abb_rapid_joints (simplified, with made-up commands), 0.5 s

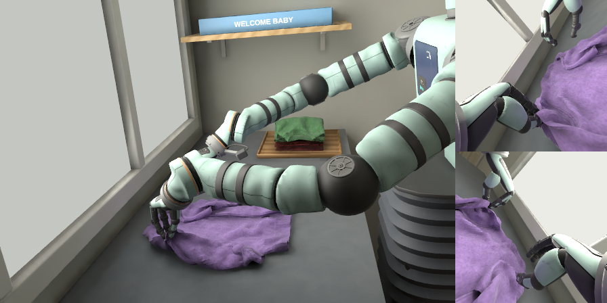R joints 71 21 -64 61 45 -40 51, 662 33 866, 26 15 -95, 83 48 30, 32, tips 12 17 104, 18 61 105, 4 61 105. L joints 55 41 -40 65 77 -53 8, 663 222 848, 10 -5 -99, -88 47 -11, 0, tips 13 -27 104, 17 -38 104, 4 -37 105. Torso joints 250. Base. Camera 339 958 1290, 21 -92 -32, -98 -20 -9
T_ROB_R: MoveAbsJ [70.6,20.5,-64.4,60.8,44.6,-40.2,50.7], v10, fine, tool0;
T_ROB_R: g_MoveTo 32.0;
T_ROB_R: Set_thumb [12.4,16.7,103.8];
T_ROB_R: Set_index [17.8,61.5,105.2];
T_ROB_R: Set_middle [3.7,61.2,104.8];
T_ROB_L: MoveAbsJ [54.6,40.7,-39.9,64.8,76.7,-53.0,8.4], v10, fine, tool0;
T_ROB_L: g_MoveTo 0.0;
T_ROB_L: Set_thumb [12.8,-26.7,104.1];
T_ROB_L: Set_index [17.3,-38.5,104.2];
T_ROB_L: Set_middle [3.7,-37.4,105.2];
Set_torso [250.3];
Set_base [0.0,0.0,0.0];

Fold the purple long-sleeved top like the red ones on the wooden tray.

T_ROB_R: MoveAbsJ [69.2,31.7,-64.9,75.4,56.3,-48.6,48.2], v150, fine, tool0;
T_ROB_R: g_MoveTo 32.1;
T_ROB_R: Set_thumb [12.2,16.5,103.8];
T_ROB_R: Set_index [17.7,61.5,105.1];
T_ROB_R: Set_middle [3.7,61.3,104.7];
T_ROB_L: MoveAbsJ [55.6,39.5,-40.3,68.1,71.8,-53.1,15.2], v80, fine, tool0;
T_ROB_L: g_MoveTo 0.3;
T_ROB_L: Set_thumb [14.8,-48.1,96.2];
T_ROB_L: Set_index [15.8,-24.8,97.0];
T_ROB_L: Set_middle [4.1,-31.4,101.4];
Set_base [0.1,0.0,0.0];
